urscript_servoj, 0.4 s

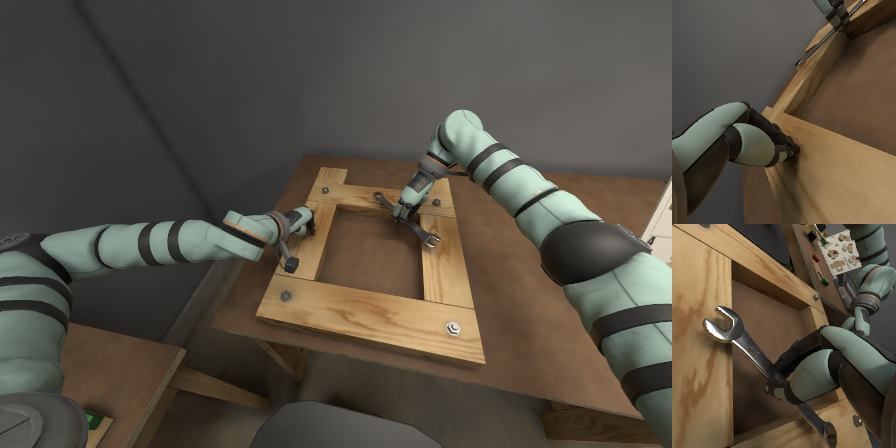R joints 86 25 -47 46 148 -129 -53, 567 -64 64, 4 4 -100, -73 69 0, 13, tips 13 26 105, 17 52 105, 4 52 105. L joints 57 70 -56 132 45 -72 86, 500 161 48, 31 -6 -95, -89 33 -32, 0, tips 11 -42 103, 18 -41 105, 3 -43 105. Torso joints 200. Base. Camera 168 17 459, 66 16 -74, 19 -98 -3
servoj([1.4948, 0.4427, -0.8164, 0.7978, 2.5846, -2.2460, -0.9163]) # right
rq_move(214) # right
set_thumb([0.013, 0.026, 0.105]) # right
set_index([0.017, 0.052, 0.105]) # right
set_middle([0.004, 0.052, 0.105]) # right
servoj([1.0005, 1.2230, -0.9743, 2.3066, 0.7785, -1.2488, 1.5079]) # left
rq_move(255) # left
set_thumb([0.011, -0.042, 0.103]) # left
set_index([0.018, -0.041, 0.105]) # left
set_middle([0.003, -0.043, 0.105]) # left
set_torso([0.200])
set_base([0.000, 0.000, 0.0000])

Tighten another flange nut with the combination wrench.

servoj([1.4944, 0.4123, -0.8231, 0.7365, 2.5743, -2.2581, -0.9405]) # right
rq_move(254) # right
set_thumb([0.014, 0.041, 0.100]) # right
set_index([0.017, 0.042, 0.102]) # right
set_middle([0.004, 0.048, 0.103]) # right
servoj([0.9875, 1.2104, -0.9864, 2.2861, 0.7633, -1.2319, 1.4992]) # left
set_thumb([0.013, -0.041, 0.104]) # left
set_index([0.018, -0.039, 0.105]) # left
set_middle([0.004, -0.041, 0.105]) # left
set_base([0.000, 0.000, -0.0001])
